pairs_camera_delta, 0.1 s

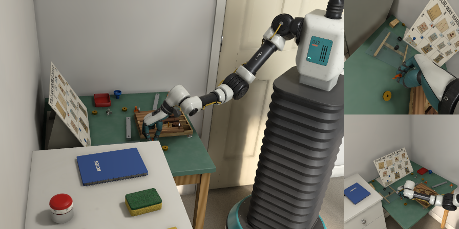R -85 102 1681, -6 87 48, -99 1 -13, 4, tips 15 36 125, 24 55 126, 7 54 126, -10 41 60, -21 40 55. Base. Camera 978, 6 -87 -49

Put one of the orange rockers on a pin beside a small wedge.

position x=+10 y=-40 z=+3 rotation rx=+0.9 ry=-13.4 rz=-7.6 grip=-3 thumb thumb_x=+1 thumb_y=+7 thumb_z=-2 index index_x=-1 index_y=-4 index_z=-1 middle middle_x=+0 middle_y=-3 middle_z=-1 ring ring_x=+0 ring_y=+0 ring_z=+0 little little_x=+0 little_y=+0 little_z=+0 | base forward=+0 left=+0 turn_left=+0.0
